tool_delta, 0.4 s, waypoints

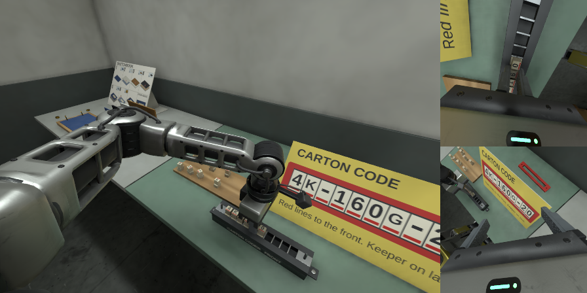R 451 162 129, -23 79 57, 93 0 37, 110. L 90 427 279, 0 100 0, -59 0 -81, 14. Base. Head 29 34. Camera 476, 0 55 83, 100 0 0

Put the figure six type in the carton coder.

R500500500500500500500 L501499500501499500515 B500500500
